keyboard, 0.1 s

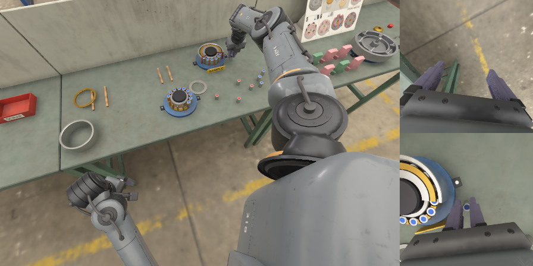R 183 682 836, -5 97 26, 98 0 20, 19. L -280 651 58, 0 100 0, -29 0 -96, 94. Base. Head -73 64. Camera 736, 0 90 44, 100 0 0

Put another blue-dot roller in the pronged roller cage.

R> a1 r20 s2 e2 x10
